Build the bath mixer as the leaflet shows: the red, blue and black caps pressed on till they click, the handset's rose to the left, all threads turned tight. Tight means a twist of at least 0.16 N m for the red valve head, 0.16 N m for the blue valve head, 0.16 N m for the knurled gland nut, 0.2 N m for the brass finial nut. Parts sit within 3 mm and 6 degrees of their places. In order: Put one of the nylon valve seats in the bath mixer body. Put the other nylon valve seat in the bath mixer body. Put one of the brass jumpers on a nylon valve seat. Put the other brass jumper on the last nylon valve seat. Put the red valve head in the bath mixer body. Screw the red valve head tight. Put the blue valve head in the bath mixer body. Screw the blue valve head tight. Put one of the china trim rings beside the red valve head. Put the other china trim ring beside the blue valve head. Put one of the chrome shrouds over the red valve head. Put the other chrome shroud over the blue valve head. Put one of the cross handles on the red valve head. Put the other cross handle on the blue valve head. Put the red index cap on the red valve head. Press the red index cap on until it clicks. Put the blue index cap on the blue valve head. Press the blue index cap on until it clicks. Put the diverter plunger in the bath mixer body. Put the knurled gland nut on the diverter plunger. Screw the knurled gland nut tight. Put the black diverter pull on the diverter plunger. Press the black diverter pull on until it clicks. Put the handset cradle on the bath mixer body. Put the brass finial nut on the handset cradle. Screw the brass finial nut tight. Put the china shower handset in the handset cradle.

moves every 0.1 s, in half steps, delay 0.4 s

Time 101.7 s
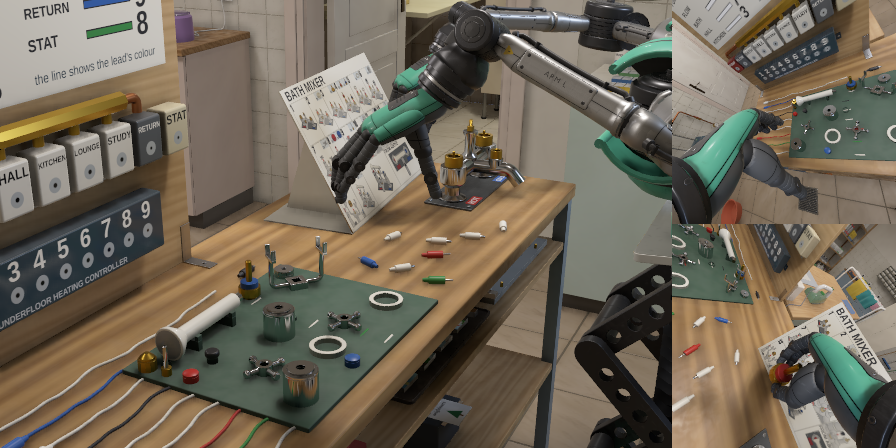C521 R537614667500600500409500458027t515525624i524568625m506568625r490542556l478541551e635576709 L514596519500600500600500498096t515512623i521394624m504394625r487393622l472396602e603578472

R526500538501434498500
R526500536501434498500
R525498536499434497500e468498487
R526498536499434497500e465494486
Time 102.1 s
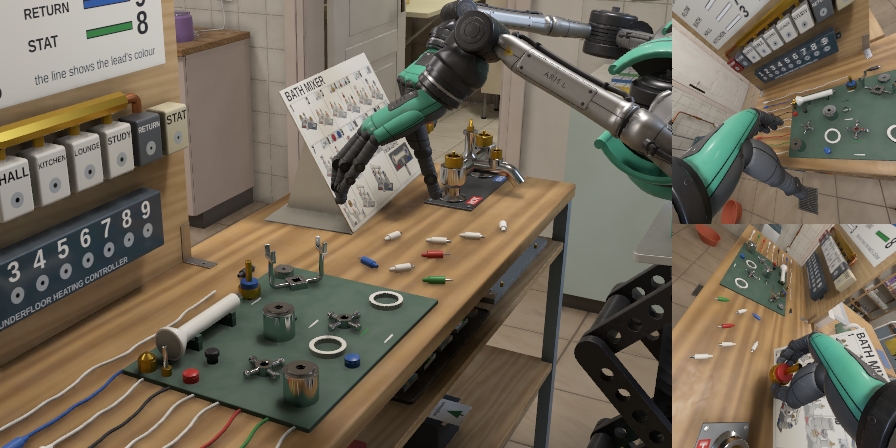C521 R543614676499600500440500420027t515525624i524568625m506568625r490542556l478541551e636581710 L514596519500600500600500498096t515512623i521394624m504394625r487393622l472396602e603578472

R526498536501434498500e462494483
R526498538501434498500e459492479
R526498538501432498500e458490477
R526498536501434496500e462490476
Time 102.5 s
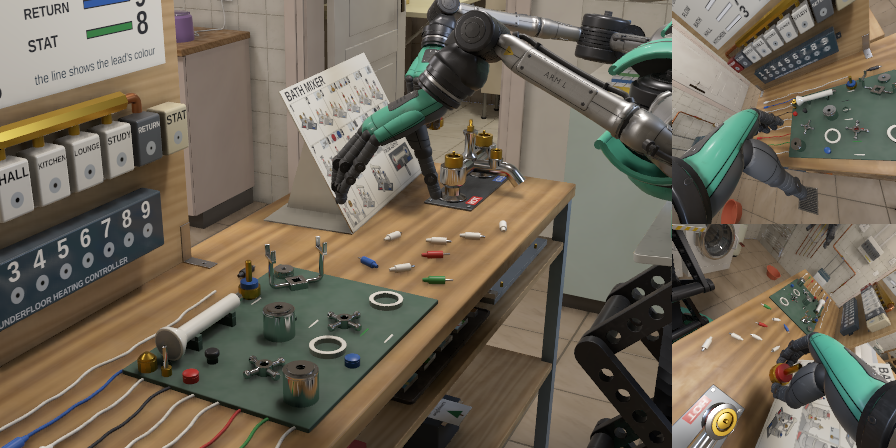C521 R548614683499600499478499402027t515525624i524568625m506568625r490542556l478541551e630581708 L514596519500600500600500498096t515512623i521394624m504394625r487393622l472396602e603579472

R525498534503438497500e467482480
R522500530503442497500t502516496m500490496r500501500l500501500e477454482
R520514530503448497500e483448484
R519534527501456498500e487472488
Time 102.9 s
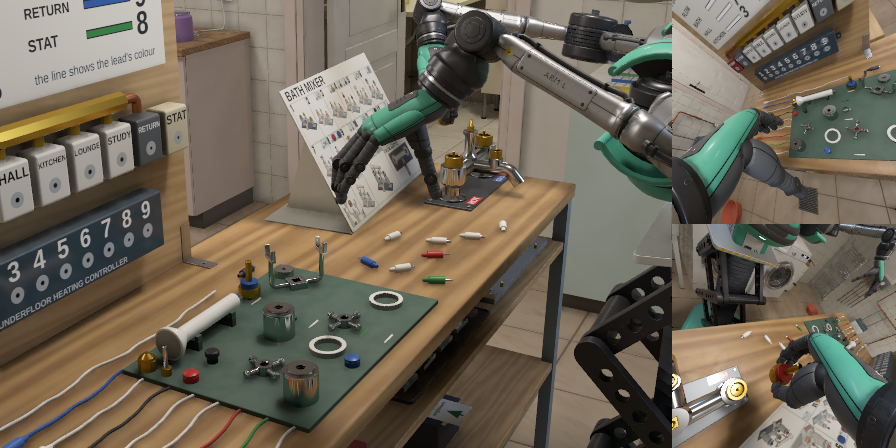C521 R554614692499600499532499405027t515525624i524568625m506568625r490542556l478541551e623580704 L514596519500600500600500498096t515512623i521394624m504394625r487393622l472396602e603579472

R514550519501470498500e491500494
R505548509e496512499
R502532501
hold
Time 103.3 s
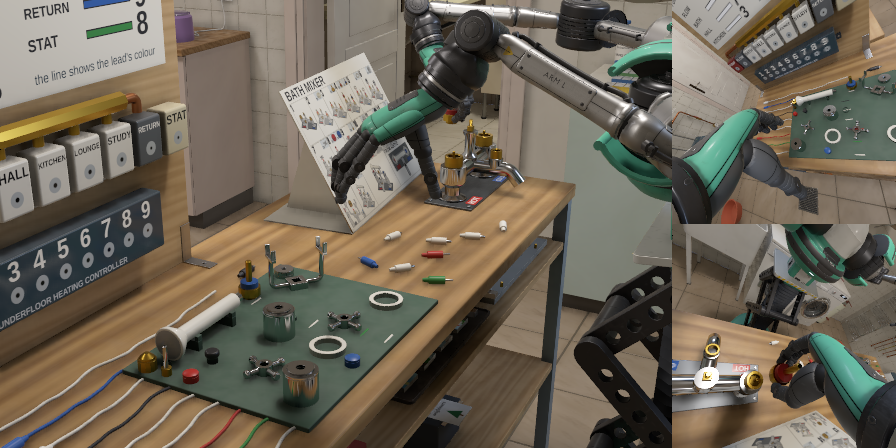C521 R558619697500600499561500421027t516525624i524568625m507567625r490543556l478542551e619572701 L514596519500600500600500498096t515512623i521394624m504394625r487393622l472396602e603579472

R501500498500500500500
hold
hold
R500500500
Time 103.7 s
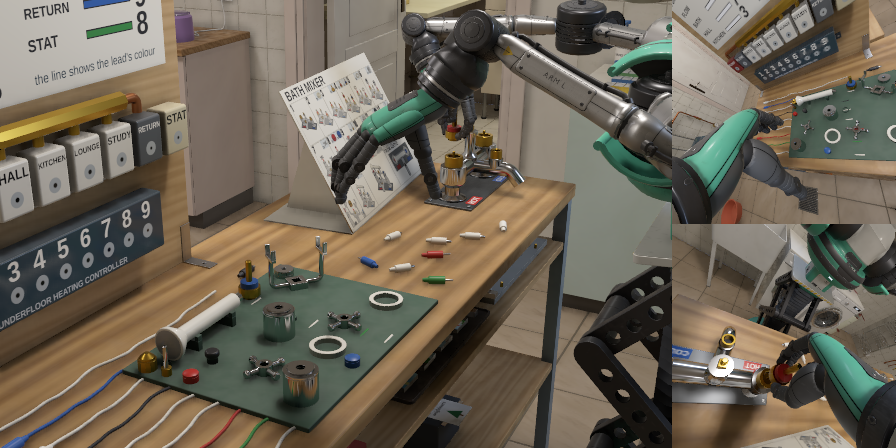C521 R558626698500600500566500425027t516525624i524568625m507567625r490543556l478542551e619574701 L514596519500600500600500498096t515512623i521394624m504394625r487393622l472396602e603579472

R501510498
R501520496
R501520496
R501516498
R502516501
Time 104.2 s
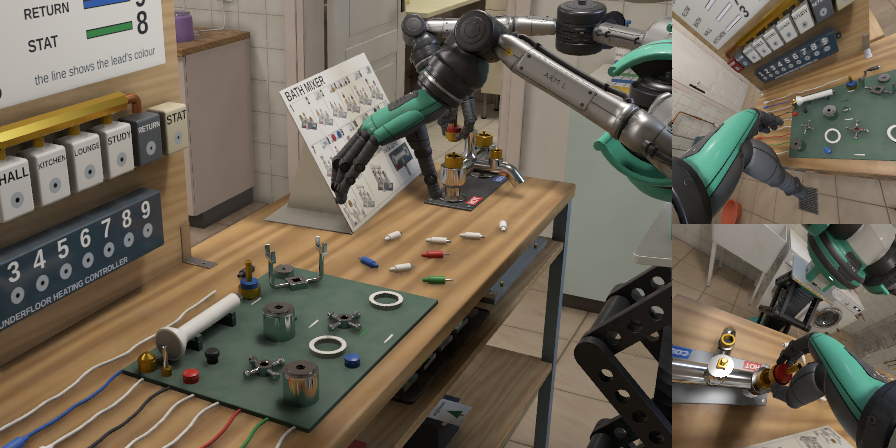C521 R558626698500600500566500425027t516525624i524568625m507567625r490543556l478542551e619575701 L514596519500600500600500498096t515512623i521394624m504394625r487393622l472396602e603579472

R502516501
R500514500
R500512500
R501506498
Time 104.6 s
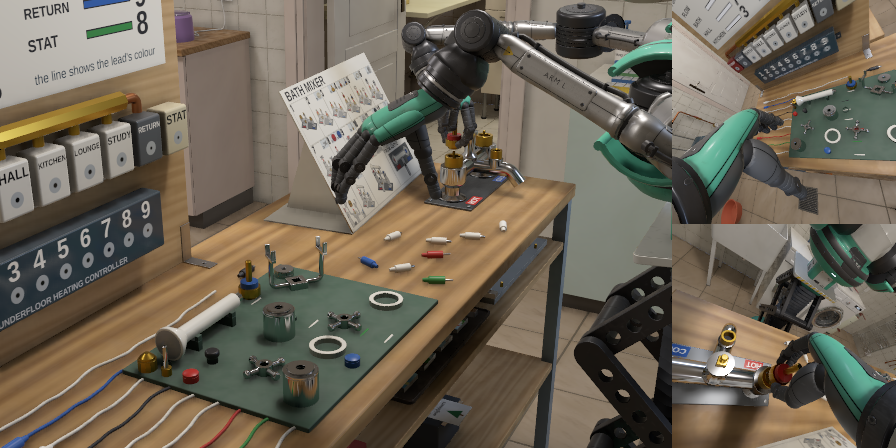C521 R558631698500600500566500425027t516525624i524568625m507567625r490543556l478542551e619577701 L514596519500600500600500498096t515512623i521394624m504394625r487393622l472396602e603579472

Rt500516496
R500500500
hold
hold
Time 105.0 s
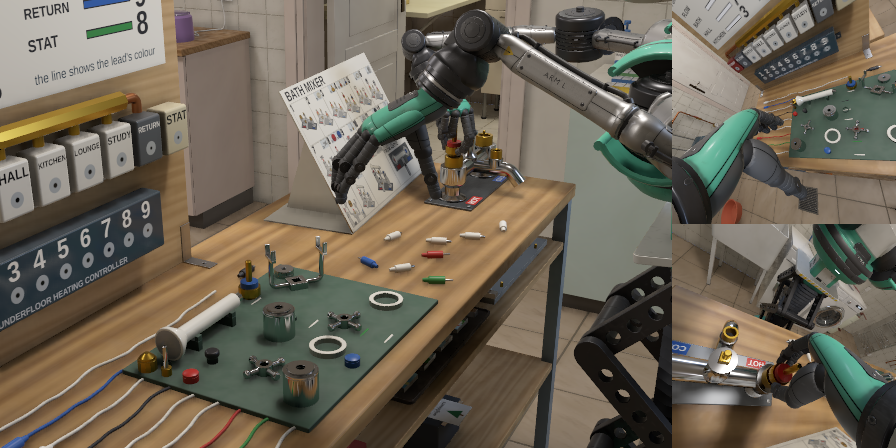C521 R559634698500600500566500425027t516525624i524568625m507568625r490543556l478542551e619578701 L514596519500600500600500498096t515512623i521394624m504394625r487393622l472396602e603579472

R500500500500506500500
R500500500500514500500
R501500498499526502500
R503500499501544503500e530496523
R503500499502570501500
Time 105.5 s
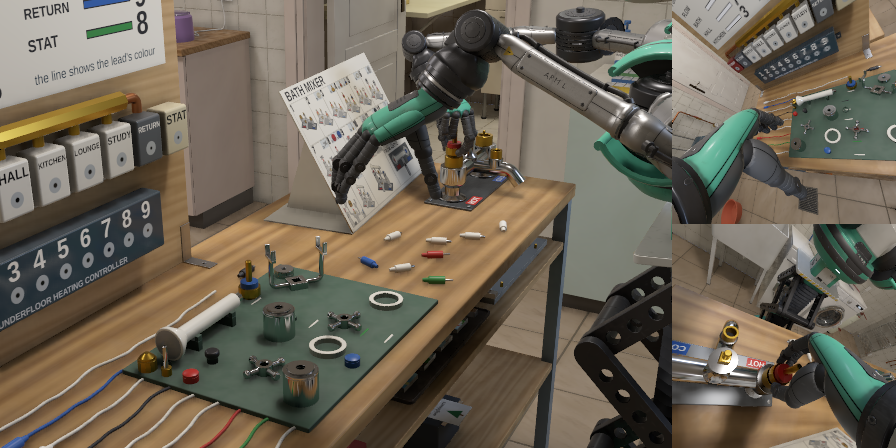C521 R559634698500600500563500423027t516525624i524568625m507568625r490543556l478542551e619578701 L514596519500600500600500498096t515512623i521394624m504394625r487393622l472396602e603579472

R501500498500592500500
R500500500499602502500e590498540
R500500500499606502500
R500500500499606502500
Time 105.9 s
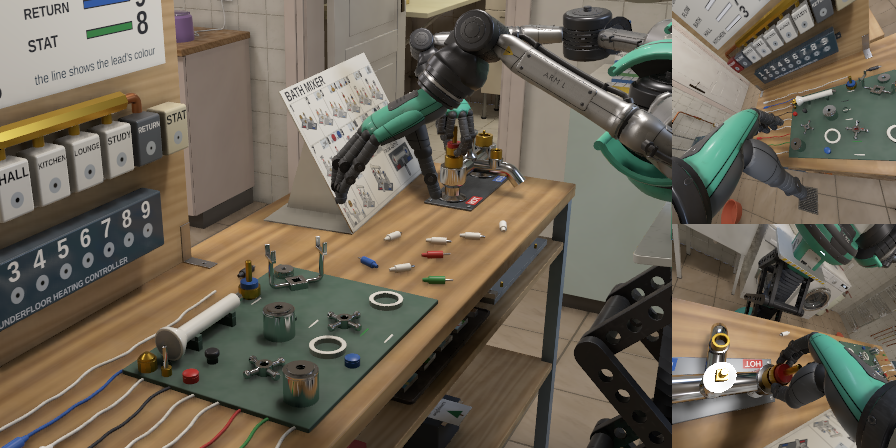C521 R559634698500600501536501407027t515525624i524567625m507567625r490543556l478542551e626578706 L514596519500600500600500498096t515512623i521394624m504394625r487393622l472396602e603579472

R500500500499606502500e598490520
R502500501501604503500
R502500501501600503500
R500500500499592502500
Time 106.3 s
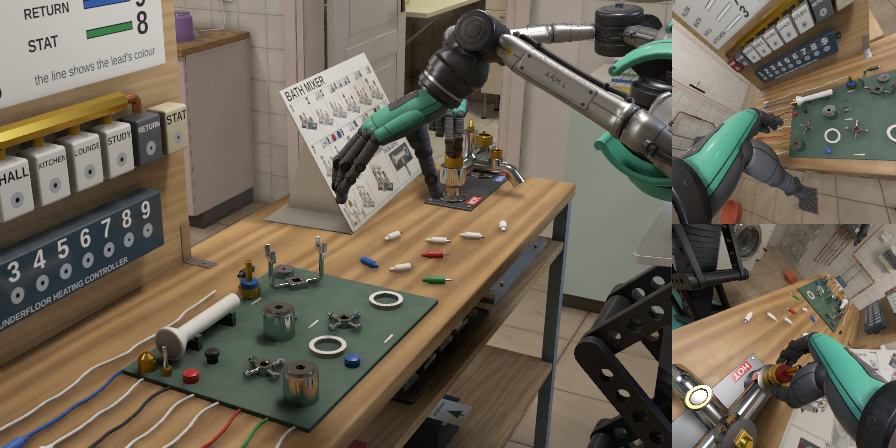C521 R559634698501600501460501408027t515525624i524567625m507567625r490543556l478542551e646578713 L514596519500600500600500498096t515512623i521394624m504394625r487393622l472396602e603579472

R499500502499586502500e535482499
R502500501501582503500
R502500501502582501500
R500500500502582501500
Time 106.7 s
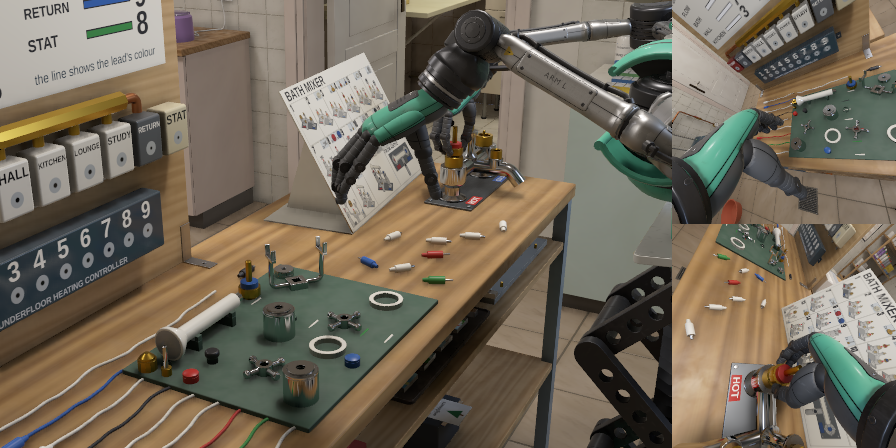C521 R559634697501600500409500459027t514525624i524567625m507567625r490543556l478542551e662575715 L514596519500600500600500498096t515512623i521394624m504394625r487393622l472396602e603579472

R500500500502588501500
R499498502502598501500t504517496
R499498502503606499500
R500498500503608499500e408486489
